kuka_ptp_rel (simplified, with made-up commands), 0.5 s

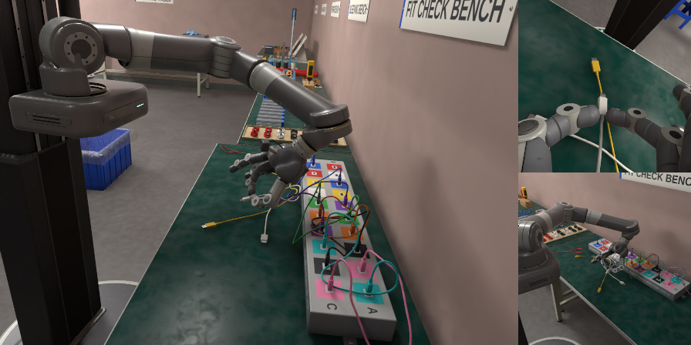R joints -53 93 -76 87 16 132 151, 482 68 831, -64 -11 -76, -48 83 28, 6, tips 0 -18 160, 30 97 175, 0 11 159, -30 105 171. Torso joints 787. Base. Camera 689 -799 1280, -20 90 -39, 97 24 6

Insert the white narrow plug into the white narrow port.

PTP_REL {A1 -6.33, A2 -10.57, A3 -5.03, A4 21.58, A5 25.64, A6 -9.68, A7 -17.24}
GRIP(0.0)
SET_thumb({thumb_x 0.0, thumb_y 2.9, thumb_z -1.8})
SET_middle({middle_x 0.0, middle_y -3.2, middle_z -2.0})
SET_ring({ring_x 0.0, ring_y -4.5, ring_z 2.8})
